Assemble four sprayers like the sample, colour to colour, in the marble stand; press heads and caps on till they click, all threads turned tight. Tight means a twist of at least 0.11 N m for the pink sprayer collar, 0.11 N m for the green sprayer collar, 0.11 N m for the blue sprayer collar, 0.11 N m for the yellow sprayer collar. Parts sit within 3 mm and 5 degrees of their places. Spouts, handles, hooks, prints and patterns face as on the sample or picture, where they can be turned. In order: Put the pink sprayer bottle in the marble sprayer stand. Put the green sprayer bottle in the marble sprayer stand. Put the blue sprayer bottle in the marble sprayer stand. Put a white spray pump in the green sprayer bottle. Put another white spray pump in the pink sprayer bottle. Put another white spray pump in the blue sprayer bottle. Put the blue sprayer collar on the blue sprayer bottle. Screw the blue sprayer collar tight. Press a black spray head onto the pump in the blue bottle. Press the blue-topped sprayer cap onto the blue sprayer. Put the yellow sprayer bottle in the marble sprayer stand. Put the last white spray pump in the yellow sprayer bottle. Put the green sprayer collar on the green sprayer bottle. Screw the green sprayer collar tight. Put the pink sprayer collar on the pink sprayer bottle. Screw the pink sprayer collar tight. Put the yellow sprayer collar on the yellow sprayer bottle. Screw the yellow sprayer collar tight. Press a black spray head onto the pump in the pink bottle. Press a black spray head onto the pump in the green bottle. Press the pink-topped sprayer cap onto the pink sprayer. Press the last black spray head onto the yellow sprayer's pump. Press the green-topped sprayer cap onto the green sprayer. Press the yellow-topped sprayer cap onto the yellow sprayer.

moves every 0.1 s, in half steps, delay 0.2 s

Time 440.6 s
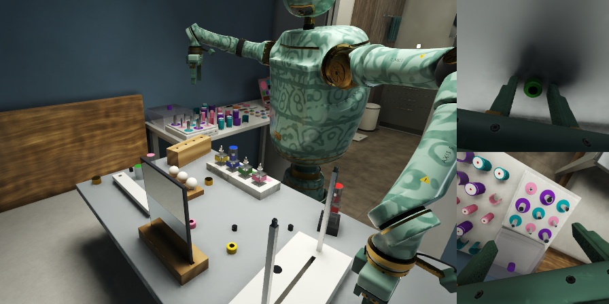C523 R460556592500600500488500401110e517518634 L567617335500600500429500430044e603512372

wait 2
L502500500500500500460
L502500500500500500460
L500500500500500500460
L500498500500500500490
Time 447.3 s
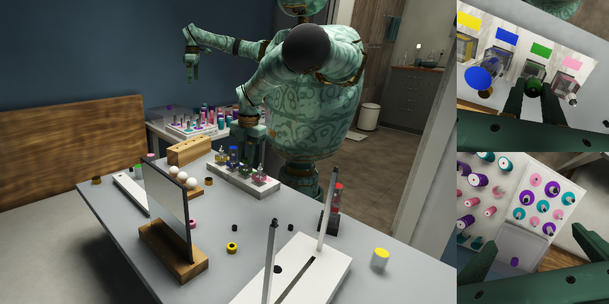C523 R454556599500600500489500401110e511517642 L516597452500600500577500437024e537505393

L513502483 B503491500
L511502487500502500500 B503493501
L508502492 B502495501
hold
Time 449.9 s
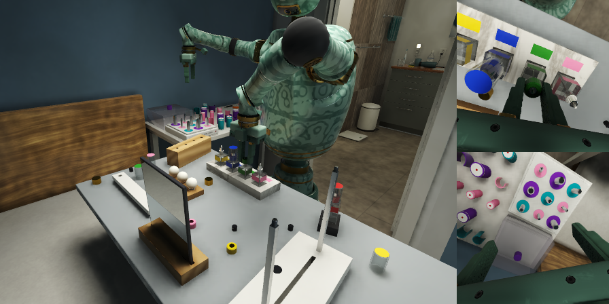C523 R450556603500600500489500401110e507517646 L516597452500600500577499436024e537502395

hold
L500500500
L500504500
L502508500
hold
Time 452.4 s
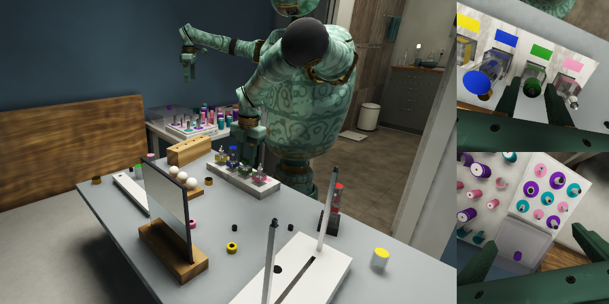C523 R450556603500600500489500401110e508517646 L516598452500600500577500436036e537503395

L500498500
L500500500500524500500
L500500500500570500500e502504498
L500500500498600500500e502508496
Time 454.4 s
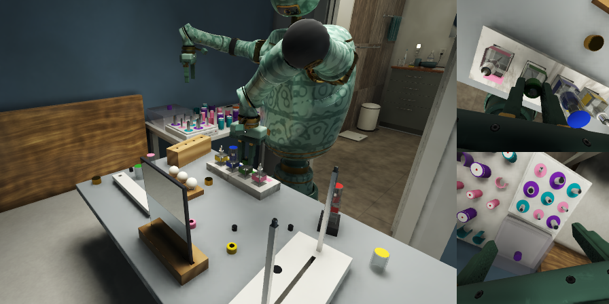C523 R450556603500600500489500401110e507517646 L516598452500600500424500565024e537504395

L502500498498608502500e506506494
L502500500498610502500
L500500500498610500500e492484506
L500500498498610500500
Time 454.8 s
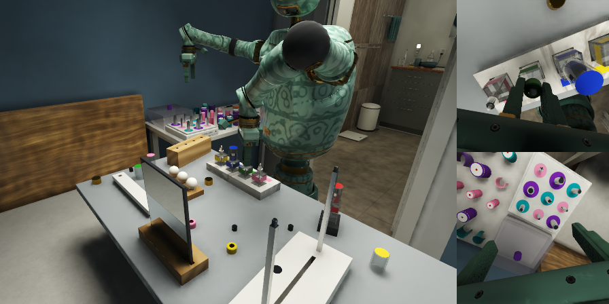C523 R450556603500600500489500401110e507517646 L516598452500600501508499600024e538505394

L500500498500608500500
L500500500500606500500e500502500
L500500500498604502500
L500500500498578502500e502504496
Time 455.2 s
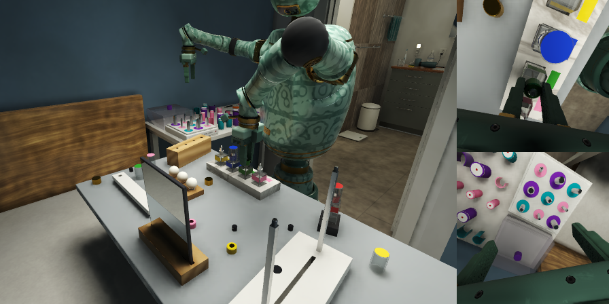C523 R450556603500600500489500401110e508517646 L516598452500600501573499569024e537502396

L500500500500536500500
hold
hold
hold
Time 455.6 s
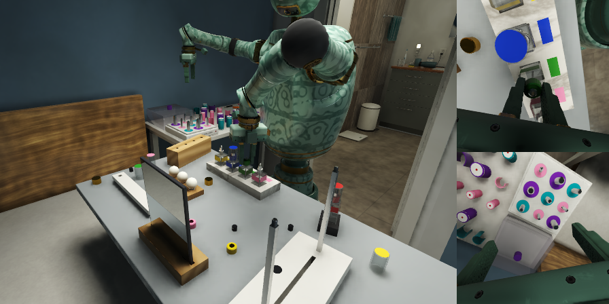C523 R450556603500600500489500401110e507517646 L516598452500600500598500520024e537503395

L500498500500500500512
hold
hold
hold
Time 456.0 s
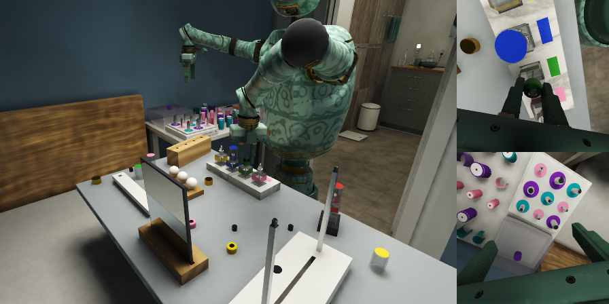C523 R450556603500600500489500401110e507517646 L516598452501600500598499520036e537503395

L500500500500474502500
L500500500500428502500e500500500
L502500500502396500500
L502500500502386500500e500494500
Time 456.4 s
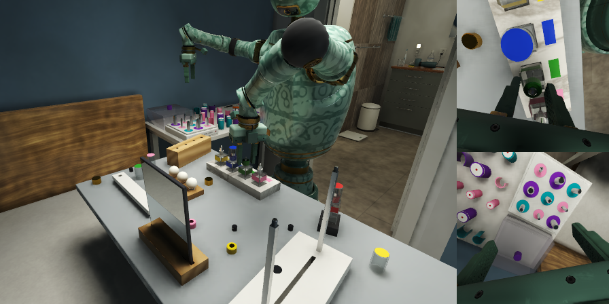C523 R450556603500600500489500401110e507517646 L516598452500600500594500535036e537503395

L500498500500386500500e498500502
L500498500500386500500
L500500500502384500500
L502500500502384500500e498500504
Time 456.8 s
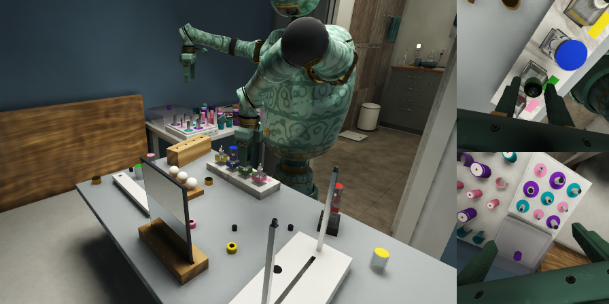C523 R450556603500600500489500401110e508517646 L516598452500600500524500597036e537502396

L502500500502386500500
L500500500502386500500e498498502
L500498500500386500500e496500504
L500498502500384500500
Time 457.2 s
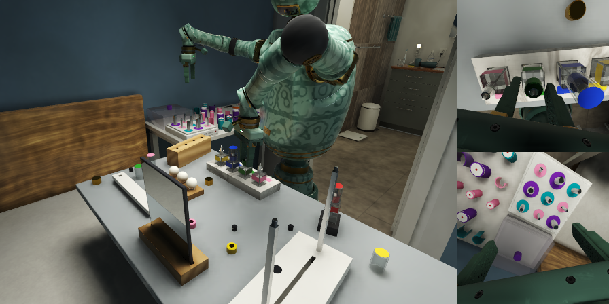C523 R450556603500600500489500401110e507517646 L516599452499600501441499581036e536501396

L502500502502386500500e498498502
L502500500502386500500
L500500498502386500500e498498502
L500498500500386500500
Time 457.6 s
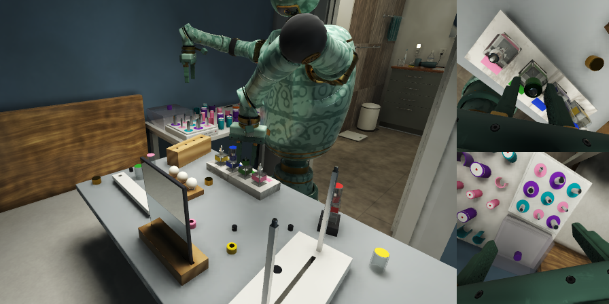C523 R450556603500600500489500401110e507517646 L516598452499600500400499506036e536501397

L502498500500386500500e498500500
L500500500502384500500
L500500500502384500500
L500500500502386500500e498498502
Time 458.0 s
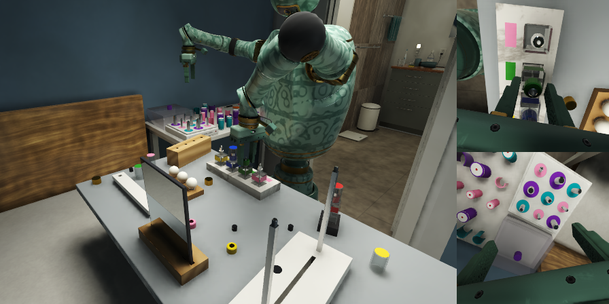C523 R450556603500600500489500401110e507517646 L516598452499600500432499427036e535500397

L502500500502386500500
L502500500502386500500e500500500
L500498500502386500500
L500498500502386500500e500498502
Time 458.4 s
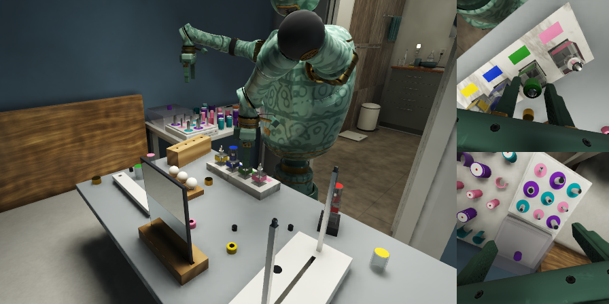C523 R450556603500600500489500401110e507517646 L516599452500600500502500400036e535499398

L502500500500386500500
L502500500500386500500e500500498
L500498500502412500500
L500500500502458500500
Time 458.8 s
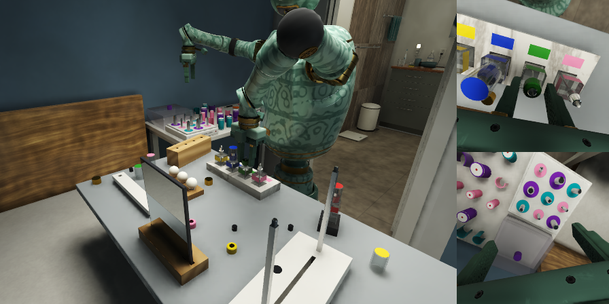C523 R450556603500600500489500401110e507517646 L516599452500600500577500437036e535499398

L502500500500490500500
hold
hold
L500498500500500500464
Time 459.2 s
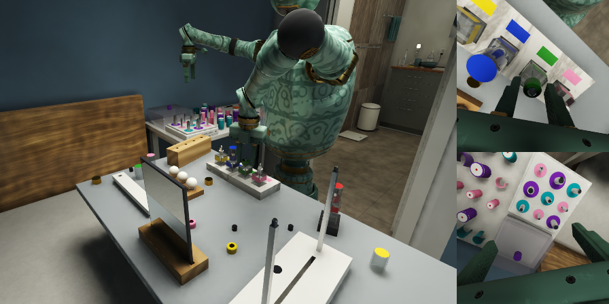C523 R450556603500600500489500401110e507517646 L516598452500600500593500462036e535499398

hold
hold
hold
L500500500500526500500
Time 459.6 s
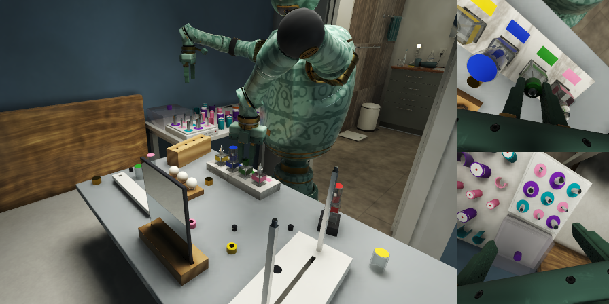C523 R450556603500600500489500401110e507517646 L516598452500600500593500462024e535499398

L500500500500570500500e500504500
L500500500498598502500
L500500500498608502500e502502496
L500500500500608500500
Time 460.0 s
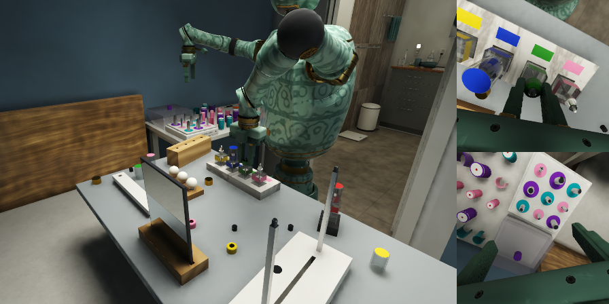C523 R450556603500600500489500401110e508517646 L516598452500600500567500426024e535499398

L500500500500608500500e504506496
L500500500498610500500
L500500500498610500500e500504498
L500500500498608500500
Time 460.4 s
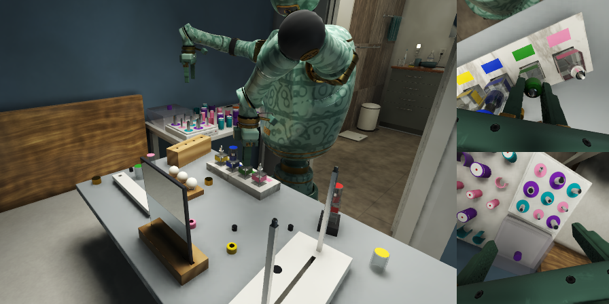C523 R450556603500600500489500401110e508517646 L516599452500600500490500401024e535499398

L500500500498608500500e500504498
L500500500498610500500
L500500500498610500500e502504498
L500500500500610500500
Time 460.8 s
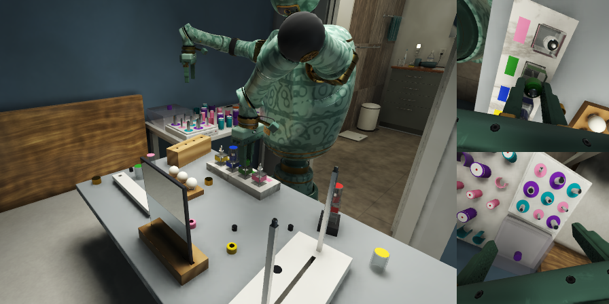C523 R450556603500600500489500401110e507517646 L516599452500600500420500441024e535500397

L500500500500610500500e504504496
L500500500498610502500
L500500500498610502500e500504500
L500500500498608500500
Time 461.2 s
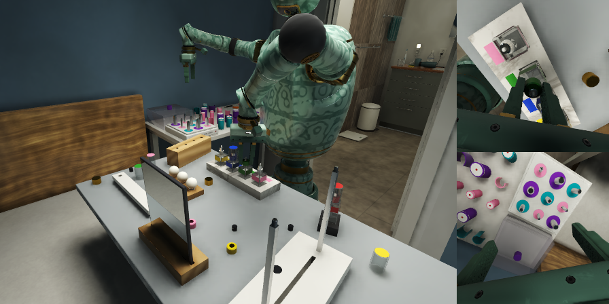C523 R450556603500600500489500401110e507517646 L516599452500600500401500510024e536501397

L500500500500608500500e504504496
L500500500500610502500
L500500500498610502500e502504496
L500500500498610502500
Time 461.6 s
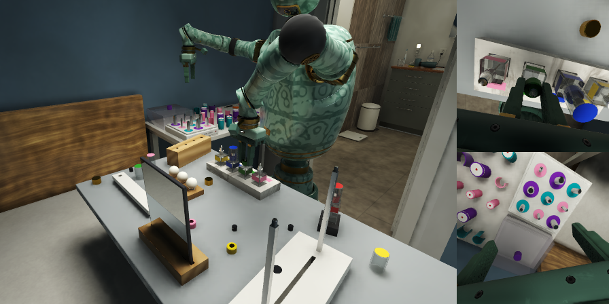C523 R450556603500600500489500401110e507517646 L516599452500600501440500580024e536501397

L500500500500610500500e504504496
L500500500500608500500
L500500500500608502500e504504496
L500500500500610502500
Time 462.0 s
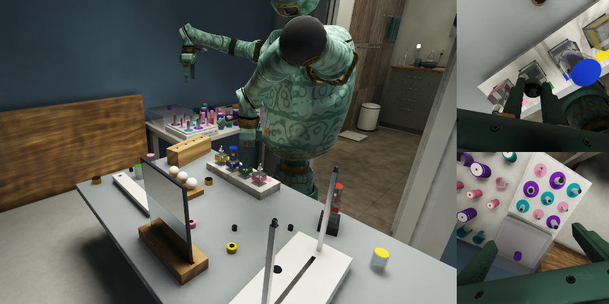C523 R450556603500600500489500401110e507517646 L516599452501600500520499598024e536502396

L500500500500610502500e504506498
L500500500500600500500
L500500500500582500500e502508498
L500500500500556502500
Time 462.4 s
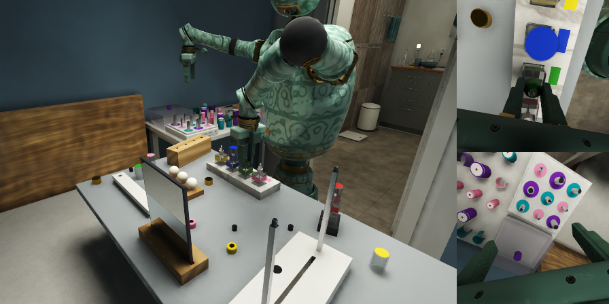C523 R450556603500600500489500401110e508517646 L516599452500600500586500552024e536502396

L500500500500526502500
hold
hold
hold
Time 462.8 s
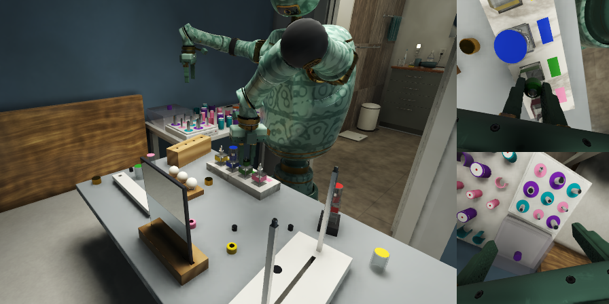C523 R450556603500600500489500401110e507517646 L516599452500600500598500520024e536503396

L500500500500500500512
hold
hold
hold
L502500500500474500500
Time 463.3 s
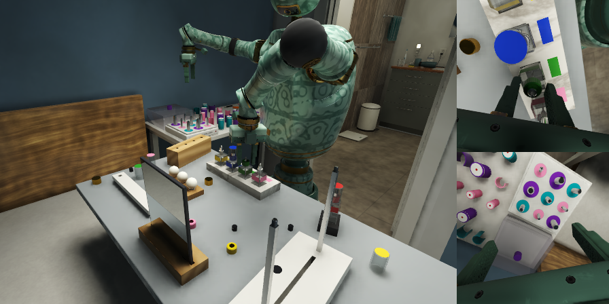C523 R450556603500600500489500401110e508517646 L516599452500600500598500519036e536503396

L500500500502426500500e500502502
L500498500502396500500
L502498500500388500500e500498500
L500498500500386500500
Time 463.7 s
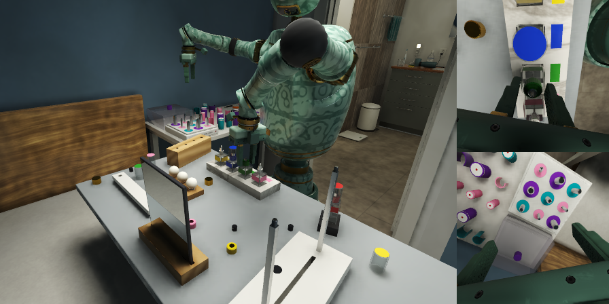C523 R450556603500600500489500401110e507517646 L516599452500600501578499562036e536503396

L500500500500384500500e496498504
L500500500500384500500
L500500500502386502500e500500502
L500498500502386502500e504504498
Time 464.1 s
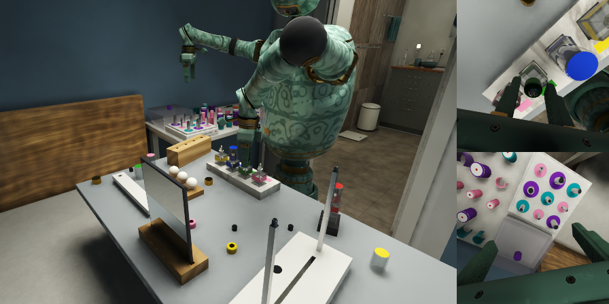C523 R450556603500600500489500401110e508517646 L516599452500600500513500599036e536502396

L502498502502384500500
L502500500500384500500e496496502
L500500500500386500500
L500500500502386500500e498498502
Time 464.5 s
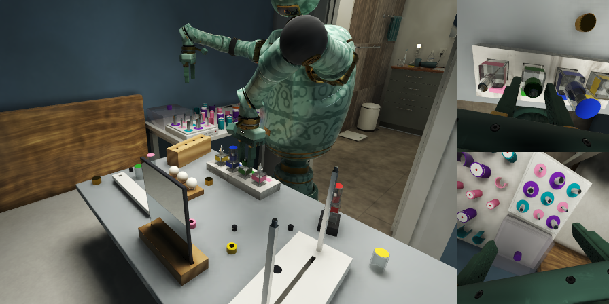C523 R450556603500600500489500401110e507517646 L516599452499600501432499573036e536502396

L502500500502386500500
L502500500502386500500e498502504
L500498500502386500500
L500498500502386500500e498500502
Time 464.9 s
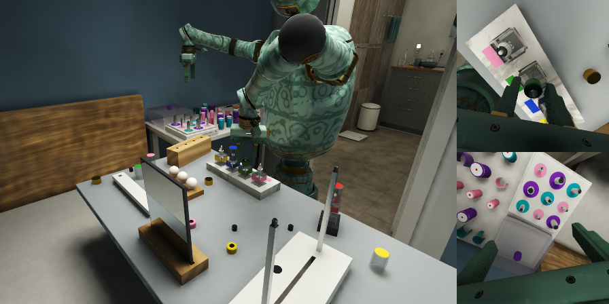C523 R450556603500600500489500401110e507517646 L516599452499600500400499495036e535501397

L500500500500384500500
L502500500502384500500e498500502
L500498500502386500500
L502498500502386500500e500500500
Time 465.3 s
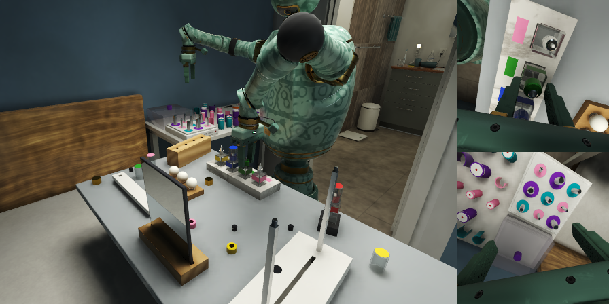C523 R450556603500600500489500401110e507517646 L516599452499600499440499420036e535500397

L500500500502386500500
L500500500502386500500e500500500
L500498500502386500500
L502500500502386500500e500500500
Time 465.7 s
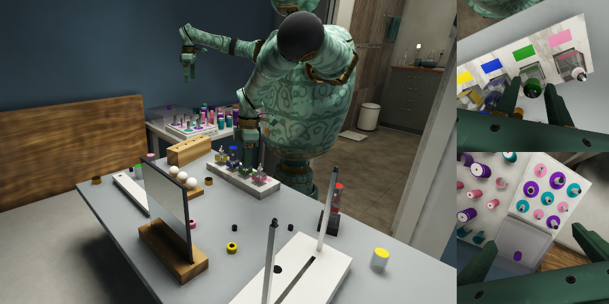C523 R450556603500600500489500401110e507517646 L516599452500600500523500403036e535500398

L502500502502386500500
L502500500500412500500e498500502
L500500500500458500500
hold
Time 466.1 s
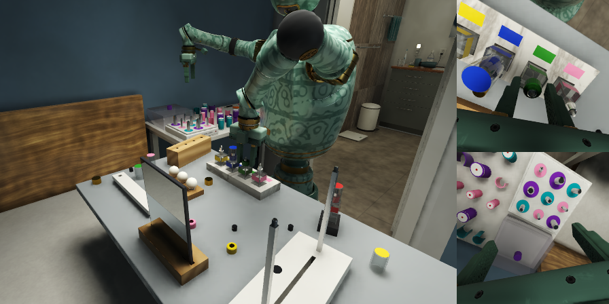C523 R450556603500600500489500401110e508517646 L516599452500600500588500453036e535499398

hold
L502498500
L502498500500500500464
hold
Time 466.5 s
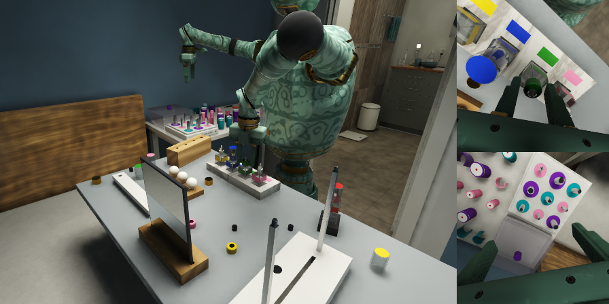C523 R450556603500600500489500401110e507517646 L516599452500600500593500462036e535500398

L500500500
hold
L500500500500526500500
L500500500500570500500e500504500
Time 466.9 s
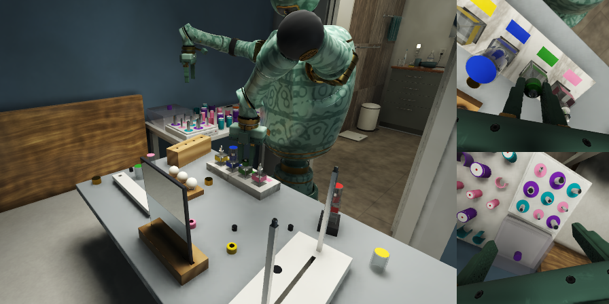C523 R450556603500600500489500401110e507517646 L516599452500600500593500463024e535500398

L500500500498598500500
L500500500498606500500e500504496
L500500500500610500500
L500500500500610500500e504504496
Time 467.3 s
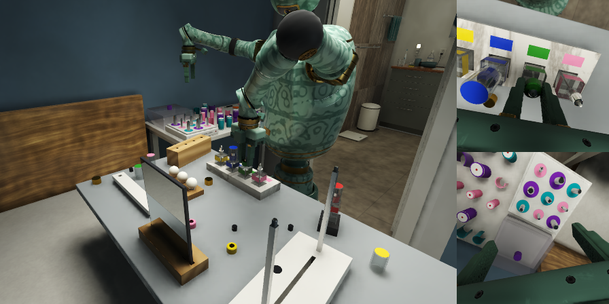C523 R450556603500600500489500401110e508517646 L516599452500600500550499414024e534500398

L500500500500608500500
L500500500498610502500e502504498
L500500500498610502500
L500500500500608500500e502504498
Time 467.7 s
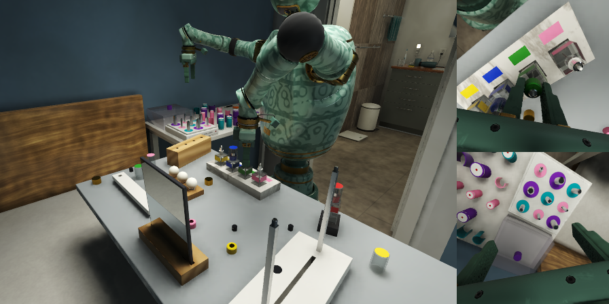C523 R450556603500600500489500401110e507517646 L516599452500600500469500405024e535501397

L500500500500608500500
L500500500498608500500e502502496
L500500500498608502500
L500500500500610500500e502502498
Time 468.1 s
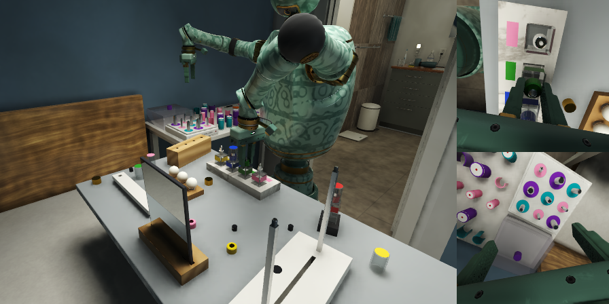C523 R450556603500600500489500401110e507517646 L516599452500600500414500449024e535501397

L500500500498610500500
L500500500498610502500e502504498
L500500500500610502500
L500500500500610500500e504506496
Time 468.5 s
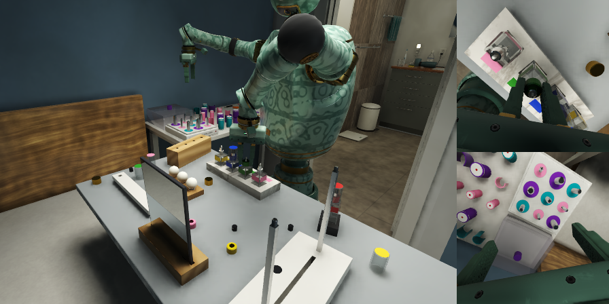C523 R450556603500600500489500401110e507517646 L516599452500600500405500530024e535501397

L500500500498608500500
L500500500498608502500e502504498
L500500500500610502500
L500500500500610500500e502504498
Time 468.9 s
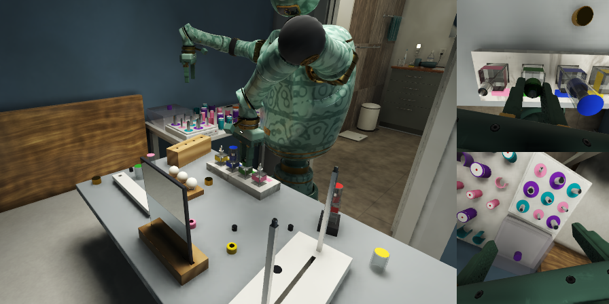C523 R450556603500600500489500401110e507517646 L516599452500600500458500591024e535502397

L500500500500610500500
L500500500500608500500e502502498
L500500500498608502500
L500500500498610502500e502504496
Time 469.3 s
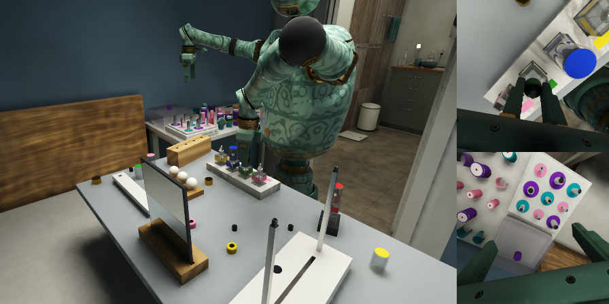C523 R450556603500600500489500401110e507517646 L516599452500600500540499592024e536502396

L500500500500602500500
L500500500500586500500e504506496
L500500500500558500500
L500500500500526500500
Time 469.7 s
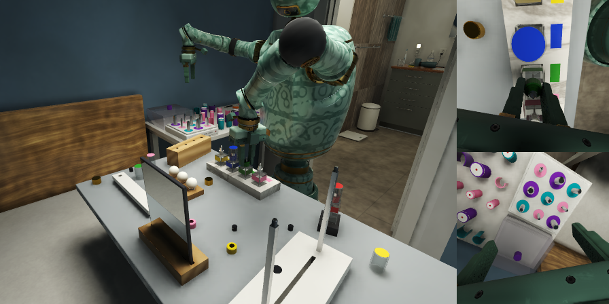C523 R450556603500600500489500401110e507517646 L516599452500600500593500537024e536503396

hold
hold
L500500500500500502512
hold
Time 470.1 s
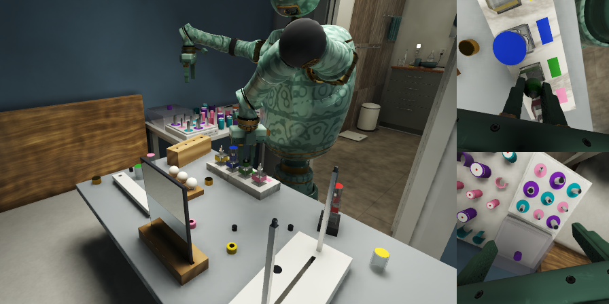C523 R450556603500600500489500401110e507517646 L516599452501600500598499518024e536503396

L502500500500492500500
L502500500500454500500
L500500500500416500500e500498498
L500498500502400500500
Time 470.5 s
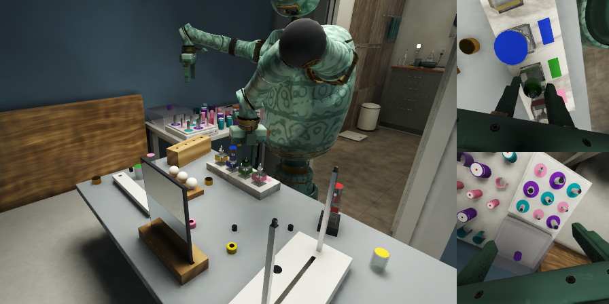C523 R450556603500600500489500401110e507517646 L516600452500600500597500525036e536503396

L500498500502396500500e502500500
L502500500500394500500
L502500500500394500500e498502502
L500498500500396500500
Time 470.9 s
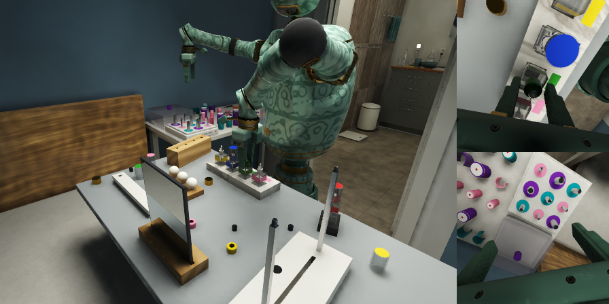C523 R450556603500600500489500401110e508517646 L516600452500600500543500590036e536503396

L500498500500396500500e498498502
L500500500500396502500
L502500500502394502500e502502500
L500498500502394500500
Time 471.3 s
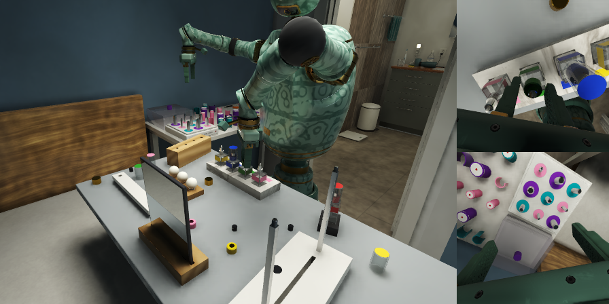C523 R450556603500600500489500401110e507517646 L516600452500600500466500594036e535502396

L500500500502394500500e498496502
L500500500500396500500e498498500
L502500500500404500500
L502500500500440500500
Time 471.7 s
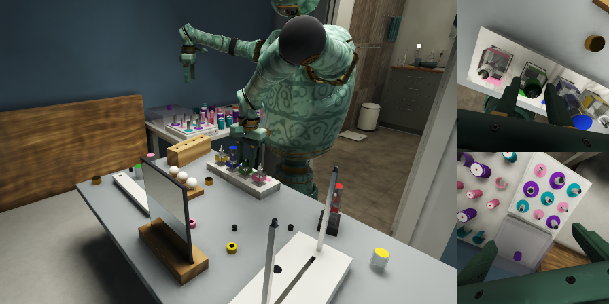C523 R450556603500600500489500401110e507517646 L516600452499600500408499540036e535502397

L502500502500478500500
L500498500
L500498500
L500500500500502500464
